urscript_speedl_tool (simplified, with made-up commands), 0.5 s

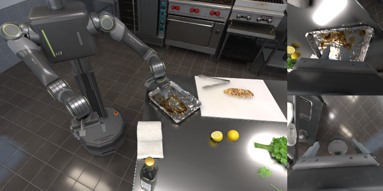R -260 688 394, 0 100 0, -94 0 -35, 110. L 120 729 675, 25 96 -8, -40 18 90, 32. Camera 834, -1 73 68, 100 1 0

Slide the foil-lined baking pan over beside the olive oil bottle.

right: speedl(in_tool([0.000, 0.000, 0.000, 0.00, 0.00, 0.00]), a=5)
right: rq_move(0)
left: speedl(in_tool([-0.063, 0.192, -0.071, 0.27, -0.45, -0.24]), a=5)
left: rq_move(181)
